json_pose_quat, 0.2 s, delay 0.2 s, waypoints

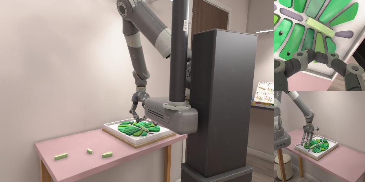R 411 61 957, -2 0 -100, -82 -58 2, 0, tips 0 -19 170, 30 114 166, 0 -1 165, -30 113 166. Base. Camera -535 515 1259, 91 -41 -12, -41 -91 1
{"arm": {"position": [0.411, 0.061, 0.957], "rotation": [0.004, 0.888, -0.460, -0.011], "gripper": 0.000, "thumb": [0.000, -0.019, 0.170], "index": [0.030, 0.114, 0.166], "middle": [0.000, -0.001, 0.165], "ring": [-0.030, 0.113, 0.166]}, "base": [0.000, 0.000, 0.000]}

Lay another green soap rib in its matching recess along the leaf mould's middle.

{"arm": {"position": [0.387, 0.098, 0.957], "rotation": [0.005, 0.960, -0.277, -0.022], "gripper": 0.006, "thumb": [0.000, -0.030, 0.176], "index": [0.030, 0.125, 0.157], "middle": [0.000, 0.024, 0.178], "ring": [-0.030, 0.125, 0.157]}}
